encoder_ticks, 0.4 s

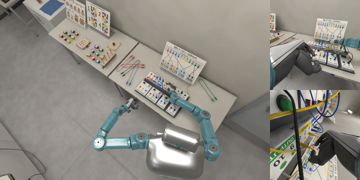R joints 70 2 -78 70 -1 -57 4, 665 33 931, 74 -42 -52, 49 87 1, 10, tips 17 29 106, 18 65 108, 7 43 73. L joints 67 112 -69 131 127 -27 18, 378 322 1063, 6 -70 -71, -100 -9 0, 9, tips 18 -30 106, 18 -64 107, 6 -44 74. Torso joints 298. Base. Camera -22 115 2387, 37 18 -91, 16 -98 -13
2841,2071,1158,2848,2042,1398,2089,10,17,29,106,18,65,108,7,43,73,2809,3324,1266,3540,3490,1745,2257,9,18,-30,106,18,-64,107,6,-44,74,298,0,0,2048

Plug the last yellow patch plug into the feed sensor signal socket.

2856,2074,1166,2883,2063,1362,2074,11,17,28,106,18,66,108,7,43,73,2808,3323,1265,3540,3489,1745,2257,9,18,-30,106,18,-64,107,6,-44,75,299,0,0,2048
